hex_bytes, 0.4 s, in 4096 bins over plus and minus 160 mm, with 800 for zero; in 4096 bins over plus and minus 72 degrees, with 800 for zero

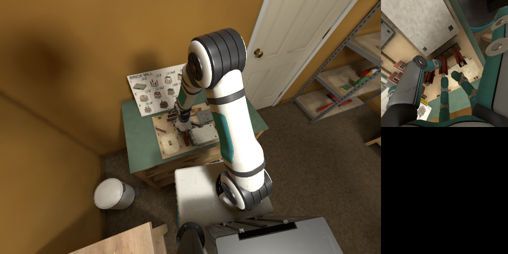R -35 806 444, 0 100 0, -95 0 -32, 32, tips 0 -24 146, 113 -36 129, 14 20 146, -14 20 147, -113 -37 129. Base. Camera 920, 0 86 51, 100 0 0

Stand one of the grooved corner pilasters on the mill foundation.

8037FF82A800800800CEB8008158038008008007FA7EC80080A7EB806800800800800800800
